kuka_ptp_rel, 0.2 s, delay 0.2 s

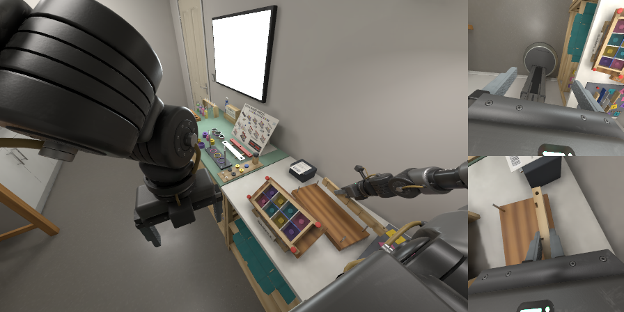R joints -3 99 -53 89 2 6 99, 385 -718 978, 58 -3 -81, -7 -100 -1, 16. L joints 137 -1 -95 120 -58 37 -140, 316 -19 1285, 0 0 -100, 0 -100 0, 110. Torso joints 875. Base. Camera 129 -35 1585, 73 -32 -60, -40 -91 0

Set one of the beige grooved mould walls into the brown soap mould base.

R: PTP_REL {A1 0.80, A2 -1.44, A3 2.24, A4 -1.04, A5 -3.06, A6 -0.15, A7 -1.35}
R: GRIP(0.0)
L: PTP_REL {A1 0.01, A2 0.08, A3 0.06, A4 0.16, A5 0.02, A6 -0.04, A7 0.11}
